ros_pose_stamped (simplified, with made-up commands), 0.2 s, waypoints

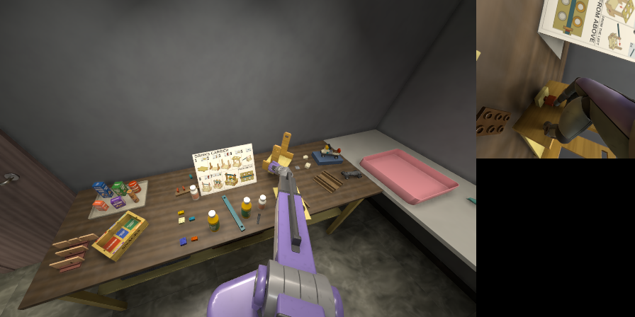R 704 -365 67, 43 -64 -63, 79 61 -7, 19, tips 15 21 122, 14 74 123, 7 37 87, -8 31 78, -18 32 70. Base. Camera 33 145 897, 70 -23 -67, -31 -95 0
pose: {position: {x: 0.7042, y: -0.3654, z: 0.0672}, orientation: {x: 0.386, y: 0.817, z: -0.219, w: 0.368}}
gripper: {position: 0.0193}
thumb: {thumb_x: 0.0153, thumb_y: 0.0211, thumb_z: 0.1219}
index: {index_x: 0.0141, index_y: 0.0744, index_z: 0.1226}
middle: {middle_x: 0.0065, middle_y: 0.0365, middle_z: 0.0869}
ring: {ring_x: -0.0083, ring_y: 0.0315, ring_z: 0.0781}
little: {little_x: -0.0183, little_y: 0.0323, little_z: 0.0705}
base: {forward: 0.0000, left: 0.0000, turn_left: 0.000}

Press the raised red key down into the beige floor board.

pose: {position: {x: 0.7044, y: -0.3658, z: 0.0623}, orientation: {x: 0.382, y: 0.821, z: -0.222, w: 0.362}}
gripper: {position: 0.0186}
thumb: {thumb_x: 0.0149, thumb_y: 0.0212, thumb_z: 0.1220}
index: {index_x: 0.0153, index_y: 0.0741, index_z: 0.1227}
middle: {middle_x: 0.0065, middle_y: 0.0365, middle_z: 0.0870}
ring: {ring_x: -0.0083, ring_y: 0.0314, ring_z: 0.0778}
little: {little_x: -0.0180, little_y: 0.0325, little_z: 0.0709}
base: {forward: 0.0000, left: 0.0001, turn_left: 0.000}
